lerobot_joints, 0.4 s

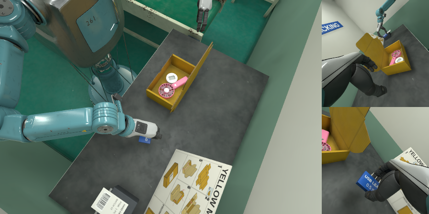R joints 80 62 -77 103 67 -55 24, 551 -283 946, 0 0 -100, 93 36 0, 40, tips 15 15 124, 22 70 125, 4 70 125. L joints 40 56 -19 105 95 -70 -35, 490 255 993, 12 -23 -97, -45 85 -26, 60, tips 15 -9 124, 21 -84 125, 4 -84 125. Torso joints 294. Base. Camera 635 -367 1581, -14 30 -94, 86 51 4
{"right_j1.pos": 80.0, "right_j2.pos": 62.0, "right_j3.pos": -76.8, "right_j4.pos": 103.4, "right_j5.pos": 67.1, "right_j6.pos": -54.8, "right_j7.pos": 23.7, "right_grip.pos": 42, "right_thumb_x.pos": 15.3, "right_thumb_y.pos": 15.2, "right_thumb_z.pos": 124.3, "right_index_x.pos": 21.7, "right_index_y.pos": 69.9, "right_index_z.pos": 125.2, "right_middle_x.pos": 3.9, "right_middle_y.pos": 70.4, "right_middle_z.pos": 125.1, "left_j1.pos": 39.9, "left_j2.pos": 55.5, "left_j3.pos": -18.9, "left_j4.pos": 105.5, "left_j5.pos": 94.8, "left_j6.pos": -70.3, "left_j7.pos": -35.4, "left_grip.pos": 62, "left_thumb_x.pos": 14.9, "left_thumb_y.pos": -9.3, "left_thumb_z.pos": 124.2, "left_index_x.pos": 21.1, "left_index_y.pos": -84.1, "left_index_z.pos": 125.4, "left_middle_x.pos": 4.4, "left_middle_y.pos": -84.4, "left_middle_z.pos": 125.3, "t1.pos": 294.1, "forward.pos": 0.0, "left.pos": 0.0, "turn_left.pos": 0.0}

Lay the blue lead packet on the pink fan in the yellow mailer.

{"right_j1.pos": 80.6, "right_j2.pos": 52.3, "right_j3.pos": -79.0, "right_j4.pos": 116.1, "right_j5.pos": 53.0, "right_j6.pos": -65.6, "right_j7.pos": 47.7, "right_grip.pos": 26, "right_thumb_x.pos": 16.1, "right_thumb_y.pos": 26.5, "right_thumb_z.pos": 122.9, "right_index_x.pos": 21.3, "right_index_y.pos": 62.0, "right_index_z.pos": 123.4, "right_middle_x.pos": 4.0, "right_middle_y.pos": 67.2, "right_middle_z.pos": 124.2, "left_j1.pos": 40.0, "left_j2.pos": 55.6, "left_j3.pos": -18.9, "left_j4.pos": 105.6, "left_j5.pos": 94.8, "left_j6.pos": -70.3, "left_j7.pos": -35.3, "left_grip.pos": 63, "left_thumb_x.pos": 15.0, "left_thumb_y.pos": -9.1, "left_thumb_z.pos": 124.2, "left_index_x.pos": 21.0, "left_index_y.pos": -84.6, "left_index_z.pos": 124.8, "left_middle_x.pos": 4.4, "left_middle_y.pos": -83.9, "left_middle_z.pos": 124.7, "t1.pos": 293.4, "forward.pos": 0.0, "left.pos": 0.0, "turn_left.pos": 0.0}
